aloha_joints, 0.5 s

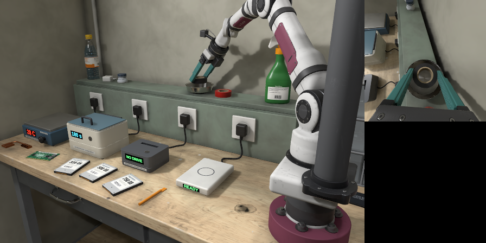R joints 43 41 68 18 44 123, 510 -380 247, 62 -17 -77, -27 -96 0, 61. Camera -91 629 470, 53 -78 -33, -83 -56 -3
[0.754, 0.712, 1.195, 0.307, 0.764, 2.152, 0.76]

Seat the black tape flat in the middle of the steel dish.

[0.753, 0.731, 1.228, 0.353, 0.713, 2.125, 0.63]
